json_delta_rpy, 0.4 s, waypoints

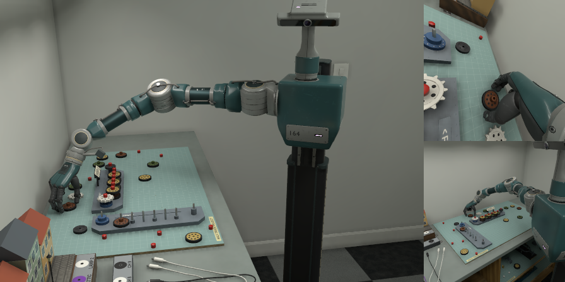R 393 -724 24, 0 0 -100, 99 -16 0, 57, tips 15 11 125, 24 83 126, 6 83 125, -9 40 66, -22 39 59. Base. Camera 1489 213 702, -89 -34 -32, -35 94 -1

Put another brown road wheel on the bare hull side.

{"arm": {"position": {"x": -0.1, "y": 0.3, "z": -1.6}, "grip": 0.44, "thumb": {"thumb_x": -0.1, "thumb_y": 9.1, "thumb_z": 0.0}, "index": {"index_x": 0.0, "index_y": -8.4, "index_z": -0.1}, "middle": {"middle_x": 0.0, "middle_y": -6.9, "middle_z": -0.1}, "ring": {"ring_x": 0.0, "ring_y": -0.2, "ring_z": -0.7}, "little": {"little_x": 0.9, "little_y": -0.3, "little_z": 0.7}}}
